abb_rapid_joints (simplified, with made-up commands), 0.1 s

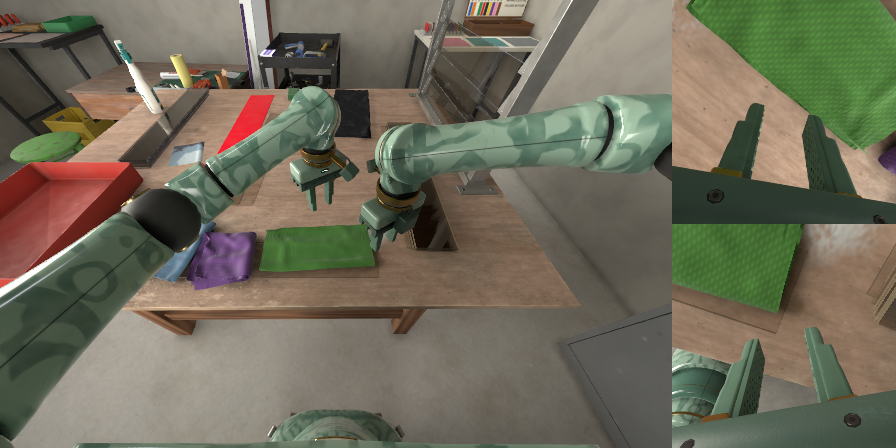R joints 112 28 -108 108 120 -89 70, 468 -99 104, 1 0 -100, 55 -83 0, 34. L joints 82 5 -61 67 111 -136 -43, 580 38 106, -1 2 -100, -55 83 2, 32. Torso joints 248. Base. Head 0 50. Camera 182 0 497, 64 0 -77, 0 -100 0
T_ROB_R: MoveAbsJ [111.8,28.4,-108.2,108.1,120.1,-88.6,70.2], v10, fine, tool0;
T_ROB_R: g_MoveTo 33.8;
T_ROB_L: MoveAbsJ [81.6,5.1,-60.7,67.5,110.7,-135.6,-42.9], v10, fine, tool0;
T_ROB_L: g_MoveTo 32.4;
Set_torso [247.7];
Set_base [0.0,0.0,0.0];
Set_head [0.1,50.0];

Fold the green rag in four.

T_ROB_R: MoveAbsJ [111.7,27.2,-109.7,108.4,117.5,-85.7,79.3], v60, fine, tool0;
T_ROB_L: MoveAbsJ [81.3,-0.9,-59.9,61.0,106.4,-134.5,-53.1], v300, fine, tool0;
